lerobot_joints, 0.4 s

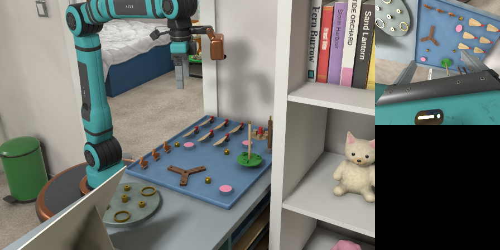R joints 15 -2 87 0 95 -38, 609 -144 1101, 0 0 -100, -40 92 0, 110. Camera 1265 -1148 1494, -49 76 -42, 85 52 -6
{"j1.pos": 14.5, "j2.pos": -2.2, "j3.pos": 87.4, "j4.pos": -0.3, "j5.pos": 94.8, "j6.pos": -38.0, "grip.pos": 100}

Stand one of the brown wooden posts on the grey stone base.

{"j1.pos": 4.3, "j2.pos": 4.6, "j3.pos": 83.1, "j4.pos": -0.1, "j5.pos": 92.0, "j6.pos": -68.8, "grip.pos": 64}
